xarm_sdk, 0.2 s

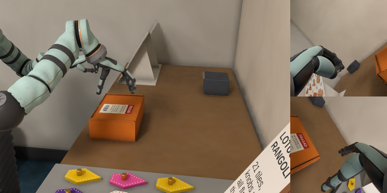R 593 -152 201, 1 0 -100, 99 13 1, 81, tips 12 -10 103, 18 89 104, 3 90 105. L 518 189 151, 76 6 -64, -64 -6 -77, 0, tips 11 -46 96, 17 -39 98, 4 -41 96. Base. Camera 592 -1064 556, 9 92 -38, 100 -9 2
right.set_servo_cartesian([592.6, -152.4, 201.2, 179.6, 0.0, 97.2])
right.set_gripper_position(850)
right.move_thumb(12.4, -10.3, 103.3)
right.move_index(17.8, 88.8, 104.3)
right.move_middle(3.3, 89.8, 105.4)
left.set_servo_cartesian([517.9, 188.7, 151.3, -129.9, -0.4, -85.0])
left.set_gripper_position(0)
left.move_thumb(11.4, -46.0, 96.5)
left.move_index(17.5, -38.5, 98.2)
left.move_middle(3.8, -40.8, 95.9)
base.move(0.0, 0.0, 0.0)

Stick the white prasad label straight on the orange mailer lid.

right.set_servo_cartesian([591.5, -157.0, 201.3, 180.2, 0.1, 97.2])
right.move_thumb(12.6, -9.7, 103.4)
right.move_index(17.7, 88.7, 104.4)
right.move_middle(3.3, 89.4, 105.2)
left.set_servo_cartesian([518.1, 187.9, 151.8, -129.9, 0.1, -84.5])
left.set_gripper_position(510)
left.move_thumb(12.4, -7.7, 104.7)
left.move_index(18.9, -67.9, 105.7)
left.move_middle(2.9, -68.5, 105.2)
base.move(-0.1, -0.1, 0.0)
